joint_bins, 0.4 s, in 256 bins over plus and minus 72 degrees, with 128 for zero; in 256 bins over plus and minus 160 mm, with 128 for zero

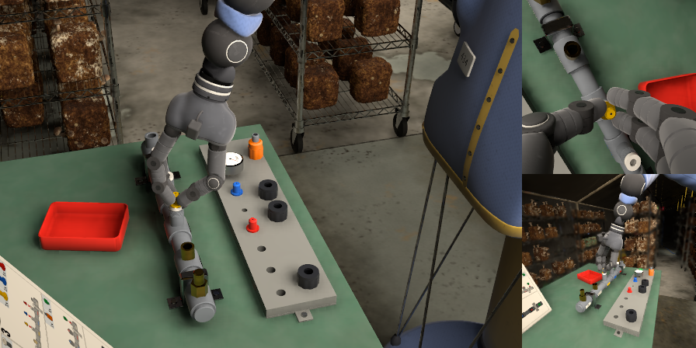R joints 129 16 -120 120 -54 2 -141, 706 55 101, 36 11 -93, 84 -47 27, 3, tips 0 -14 176, 15 7 176, -15 15 178. Torso joints 570. Camera 832 1075 862, -21 -79 -58, -97 25 1

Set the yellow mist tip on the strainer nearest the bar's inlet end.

129 128 128 128 128 129 128 16 128 122 129 128 131 128 128 135 130 128
